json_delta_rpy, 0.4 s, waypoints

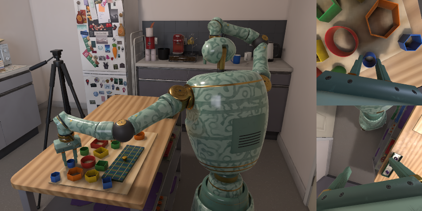R 387 -140 394, 0 0 -100, 0 100 0, 110. L 195 752 31, 1 0 -100, -17 98 0, 36. Base. Camera -890 732 695, 87 -34 -36, -37 -93 -2

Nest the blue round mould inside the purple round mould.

{"right": {"position": {"x": -0.1, "y": -0.2, "z": -0.1}, "rotation": {"roll": -0.1, "pitch": -0.2, "yaw": 0.0}}, "left": {"position": {"x": 3.5, "y": -6.9, "z": 34.4}, "rotation": {"roll": -0.4, "pitch": -0.2, "yaw": -0.3}, "grip": 0.27}, "base": {"forward": -0.2, "left": 0.4, "turn_left": 0.0}}
